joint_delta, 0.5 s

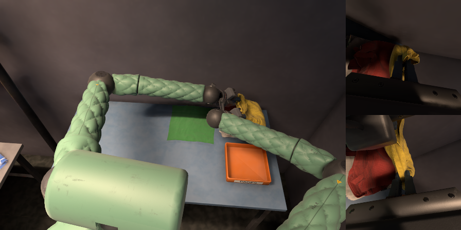R joints 82 21 -102 103 24 -100 41, 844 5 144, 77 -37 -51, 29 -51 81, 8. L joints 77 41 -92 99 36 -34 -53, 934 74 148, 71 -45 -54, 29 -50 81, 7. Torso joints 682. Base. Camera 23 -140 1097, 52 36 -77, 56 -83 -1

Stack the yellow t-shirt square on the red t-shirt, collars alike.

R490467465478468465512497 L435519540501423553535499 B500500500
